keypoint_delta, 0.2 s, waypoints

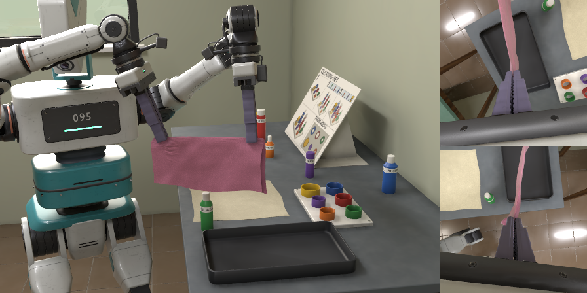R -144 368 1190, 34 94 -5, -13 0 -99, 3. L 64 367 1163, 7 98 -17, 14 16 98, 2. Base. Camera 654, -1 32 95, 100 2 0

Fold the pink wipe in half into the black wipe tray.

R500500500500500505499500496 L500500500500500496501501505 B550502562
